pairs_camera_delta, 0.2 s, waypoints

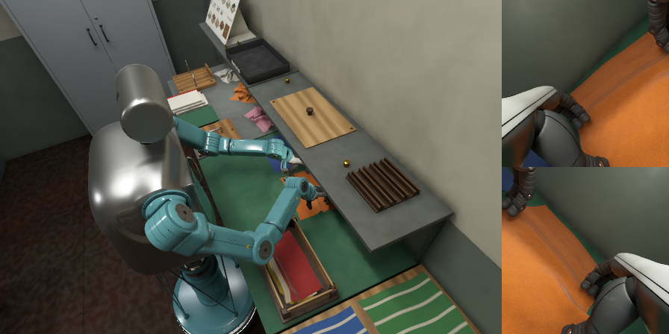R 281 154 1224, 13 67 73, 92 -35 16, 58, tips 15 11 124, 21 83 126, 4 83 125. L 225 31 1344, 12 67 73, -93 34 -16, 56, tips 15 -11 124, 21 -83 125, 4 -82 125. Base. Camera 1064, -12 -67 -73

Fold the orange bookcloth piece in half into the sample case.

R: position x=+9 y=-2 z=+1 rotation rx=+0.2 ry=+1.0 rz=+1.1 grip=-10 thumb thumb_x=+0 thumb_y=+6 thumb_z=+0 index index_x=+0 index_y=-5 index_z=+0 middle middle_x=+0 middle_y=-5 middle_z=+0 | L: position x=+11 y=-3 z=+2 rotation rx=+0.0 ry=+0.2 rz=+0.2 grip=+1 thumb thumb_x=+0 thumb_y=+0 thumb_z=+0 index index_x=+0 index_y=+0 index_z=+0 middle middle_x=+0 middle_y=+0 middle_z=+0 | base forward=+0 left=+0 turn_left=+0.0
